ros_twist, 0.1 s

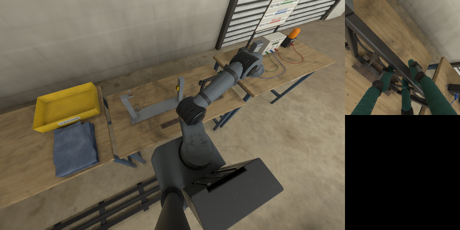R 503 -505 278, 68 0 -73, 73 0 68, 41. Base. Camera 1 140 929, 45 -20 -87, -41 -91 0

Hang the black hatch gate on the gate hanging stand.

twist: {linear: {x: 0.001, y: 0.000, z: 0.080}, angular: {x: 0.00, y: 0.00, z: 0.00}}
gripper: {position: 0.037}
cmd_vel: {linear: {x: 0.000, y: 0.000}, angular: {z: 0.00}}
